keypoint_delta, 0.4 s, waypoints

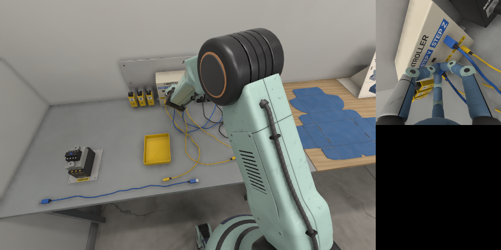R -71 565 617, -13 60 79, 8 80 -59, 6, tips 0 -6 144, 12 5 145, -13 6 145. Base. Head -8 54. Camera 1542, 0 81 59, 100 0 0

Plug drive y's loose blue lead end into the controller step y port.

R500500506500505496500495504t500501499i479496488m522496487 B500500500
